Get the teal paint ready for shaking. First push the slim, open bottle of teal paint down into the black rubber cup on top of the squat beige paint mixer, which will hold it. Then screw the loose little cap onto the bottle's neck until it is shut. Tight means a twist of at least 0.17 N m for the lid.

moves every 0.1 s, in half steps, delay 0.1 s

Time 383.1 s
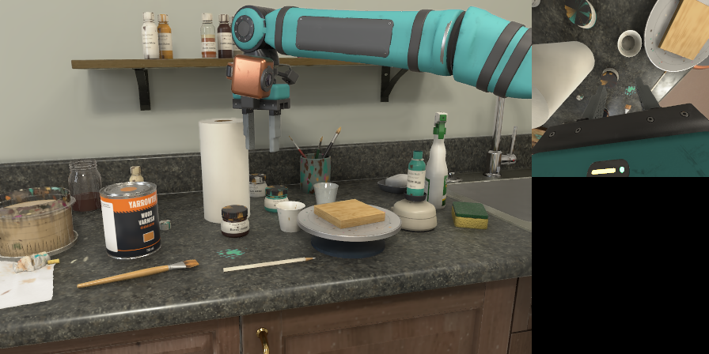C514 R496538468501600502583500444050

R375522505513450494500
R375524505514452497500
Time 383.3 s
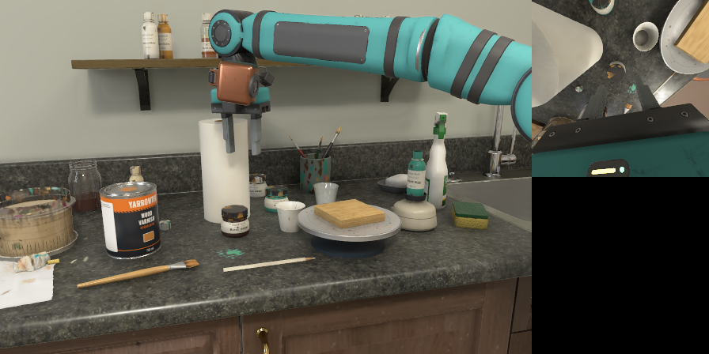C514 R486540468503600505590500457050

R373526508514454497500
R372532510510458499500
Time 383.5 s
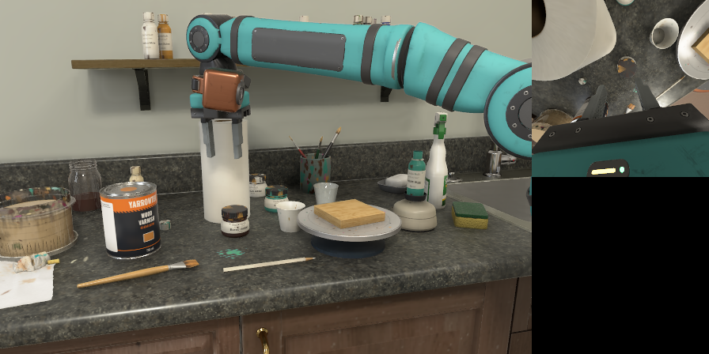C514 R476542469503599509595500470050

R376546515507462500500
R385566518500468500500
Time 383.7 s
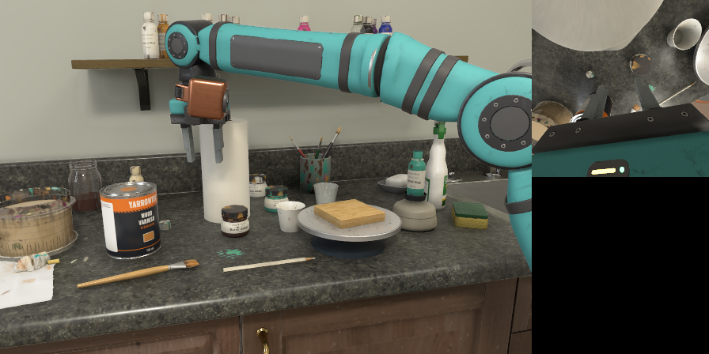C514 R466544469503599513598500481050

R404586523492478502500
R423600525485486502500
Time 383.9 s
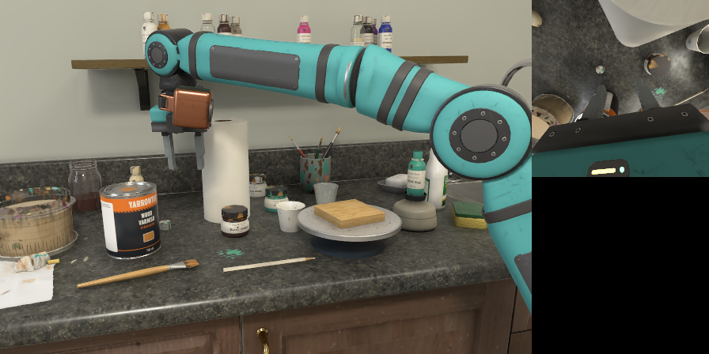C514 R456549471502599514600500491050

R444604526482496503500
R462600523480502502500
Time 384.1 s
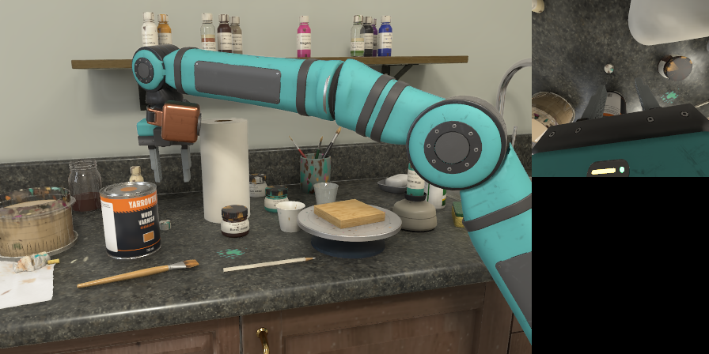C514 R449556472501599511600500496050

R477578519483504501500
R485554512487504502500
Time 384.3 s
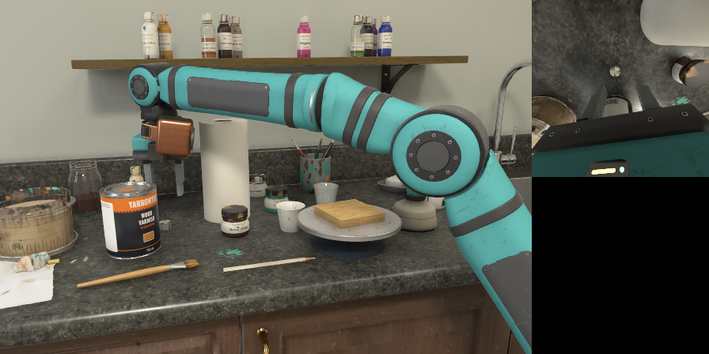C514 R445565474501600506600500496050

R493528507
R499510502
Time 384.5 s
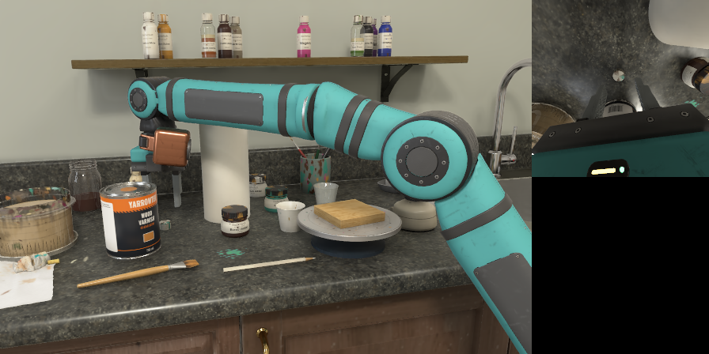C514 R443570476501600501600499495050

hold
hold
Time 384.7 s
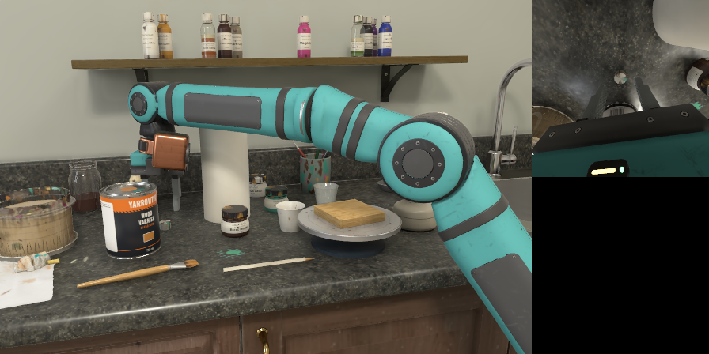C514 R443572476500600500600500494050

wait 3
R504496500
hold
hold
